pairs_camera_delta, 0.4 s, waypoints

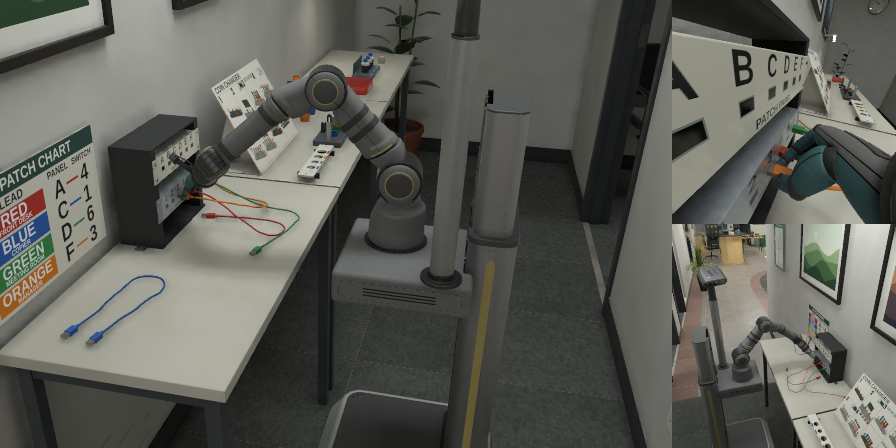R -388 -76 1725, -64 62 45, 21 -43 88, 0, tips 8 32 103, 13 51 106, 5 38 53. Base. Camera 797, 2 -90 -44

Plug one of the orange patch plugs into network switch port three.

position x=+1 y=+0 z=+0 rotation rx=+0.0 ry=-0.6 rz=+0.0 thumb thumb_x=+0 thumb_y=-1 thumb_z=+0 index index_x=+0 index_y=+1 index_z=+0 middle middle_x=+0 middle_y=+0 middle_z=+0 | base forward=+0 left=+0 turn_left=+0.0
